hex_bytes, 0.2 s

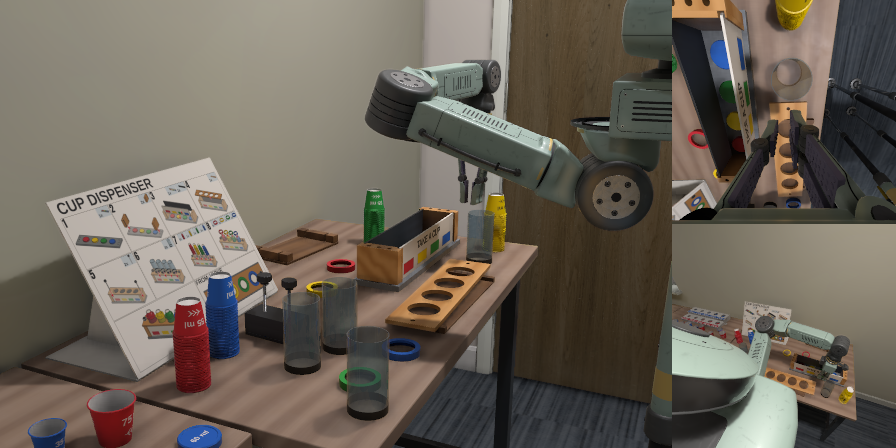R 281 346 1489, -5 99 -10, 88 0 -47, 14. Base. Camera 507, 0 26 96, 100 1 0

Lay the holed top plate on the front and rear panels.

6BA81D8847F68377E68CD7FC800800
